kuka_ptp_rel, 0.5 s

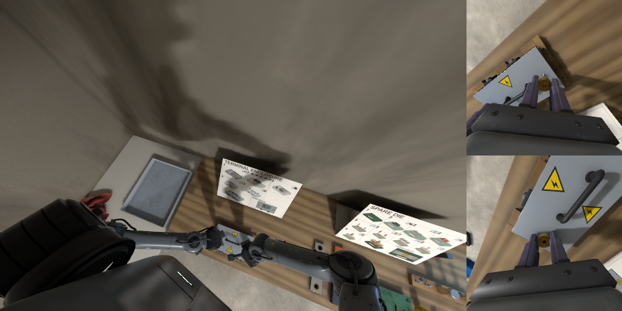R joints 52 10 -135 90 -37 -37 -162, 175 -81 55, 0 0 -100, 51 86 0, 25. L joints -19 24 -55 101 9 -71 18, 131 84 86, 0 1 -100, 51 86 0, 24. Torso joints 756. Base. Camera 210 35 1018, 35 24 -90, 57 -82 0

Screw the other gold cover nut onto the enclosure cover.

R: GRIP(0.0)
L: PTP_REL {A1 0.42, A2 -1.83, A3 0.92, A4 -5.23, A5 -1.07, A6 3.57, A7 -0.12}
L: GRIP(0.4)
